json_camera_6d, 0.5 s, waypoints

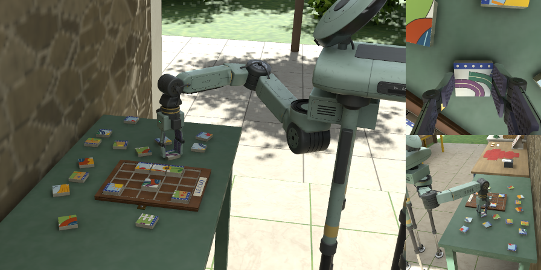R -115 56 1851, -2 91 41, 83 -21 52, 50. Base. Camera 1676, 2 -91 -41
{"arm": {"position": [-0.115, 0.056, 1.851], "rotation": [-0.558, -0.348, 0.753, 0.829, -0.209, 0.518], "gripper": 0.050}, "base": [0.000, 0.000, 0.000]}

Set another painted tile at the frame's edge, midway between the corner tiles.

{"arm": {"position": [-0.117, 0.028, 1.822], "rotation": [-0.654, -0.320, 0.686, 0.756, -0.248, 0.605], "gripper": 0.039}, "base": [0.000, 0.000, 0.000]}
